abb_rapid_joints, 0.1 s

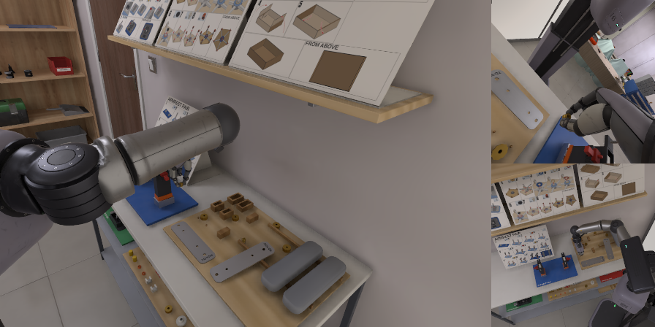R joints 102 43 57 75 140 85 61, 469 -177 170, 0 0 -100, -75 67 0, 1, tips 13 30 105, 13 50 106, 6 37 56, -9 35 49. Torso joints 820. Base. Camera -257 -453 655, 88 9 -47, 13 -99 5
MoveAbsJ [102.2,42.7,57.3,75.3,139.7,85.3,61.2], vmax, fine, tool0;
g_MoveTo 0.8;
Set_thumb [13.5,29.6,104.8];
Set_index [13.4,49.5,105.6];
Set_middle [5.7,36.6,56.3];
Set_ring [-8.6,35.5,49.2];
Set_torso [819.9];
Set_base [0.0,0.0,0.0];

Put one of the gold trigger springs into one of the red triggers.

MoveAbsJ [98.5,27.0,60.9,56.4,144.1,90.2,61.4], vmax, fine, tool0;
g_MoveTo 0.0;
Set_thumb [14.6,36.8,102.8];
Set_index [14.3,42.6,103.4];
Set_middle [5.7,36.6,56.1];
Set_ring [-8.6,35.5,49.1];
Set_base [0.1,0.1,0.0];
